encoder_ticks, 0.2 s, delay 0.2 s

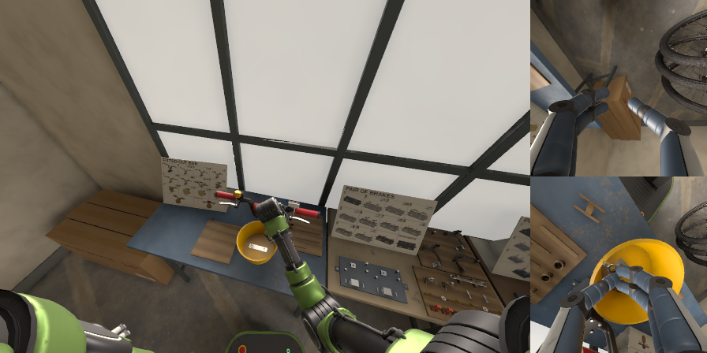R joints -28 13 103 -30 -107 -113, 492 -31 964, -11 14 -98, -63 76 18, 0, tips 0 -7 145, 12 6 147, -12 3 145. L joints 76 -30 138 -20 -80 -110, 150 473 942, 34 13 -93, -74 65 -18, 25, tips 0 22 145, 12 -21 147, -12 -21 147. Torso joints 693. Base. Camera 114 1 1703, 72 1 -69, 1 -100 0
1726,2195,3225,1703,828,767,0,0,-7,145,12,6,147,-12,3,145,2911,1706,3621,1824,1138,791,25,0,22,145,12,-21,147,-12,-21,147,693,0,0,2048

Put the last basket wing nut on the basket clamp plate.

1642,2252,3003,1658,930,816,0,0,-3,143,12,-1,144,-12,2,145,2912,1705,3621,1825,1139,790,25,0,21,145,12,-21,147,-12,-20,146,693,0,0,2048
